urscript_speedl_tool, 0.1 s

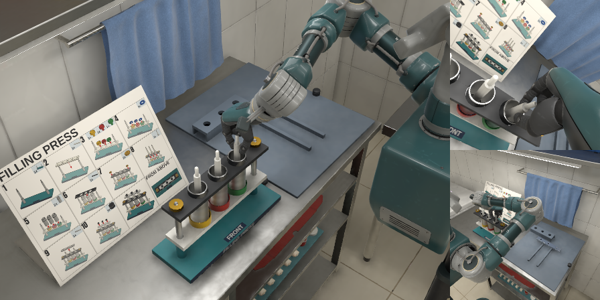R 18 812 881, 0 100 1, -75 0 66, 5, tips 16 32 124, 16 60 126, 7 45 63, -10 43 56, -22 42 50. Base. Camera 1036, -1 68 73, 100 1 0

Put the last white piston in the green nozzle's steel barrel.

speedl(in_tool([0.000, 0.000, 0.000, 0.00, 0.00, 0.00]), a=5)
rq_move(237)
set_thumb([-0.002, -0.021, 0.002])
set_index([-0.002, 0.019, 0.002])
set_middle([0.000, 0.000, 0.000])
set_ring([0.000, 0.000, 0.000])
set_little([0.000, 0.000, 0.000])
set_base([0.000, 0.000, 0.00])
